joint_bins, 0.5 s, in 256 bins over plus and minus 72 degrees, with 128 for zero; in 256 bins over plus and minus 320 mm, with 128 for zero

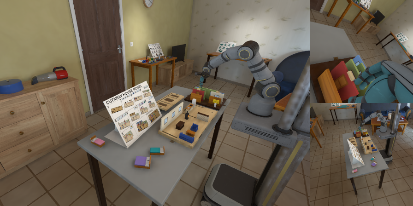R joints -28 32 -46 105 -17 31 71, 508 -159 167, 0 0 -100, 39 -92 0, 24, tips 13 21 105, 20 58 106, 6 58 106. Torso joints 576. Base. Camera 112 1105 637, 51 -73 -46, -81 -58 2

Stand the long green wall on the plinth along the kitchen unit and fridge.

158 147 131 105 142 138 128 75 128 128 128 128 128 128 128 128 128 128 128 128 128
